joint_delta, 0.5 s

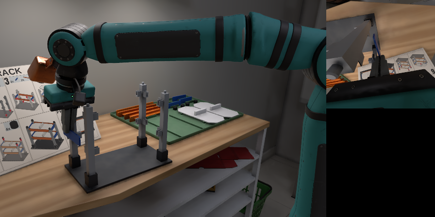R joints -13 0 95 -9 74 40, 692 113 150, 22 -10 -97, 43 90 0, 3. Camera 220 653 446, 34 -88 -33, -93 -38 4

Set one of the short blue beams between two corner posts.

R513486517497500516498
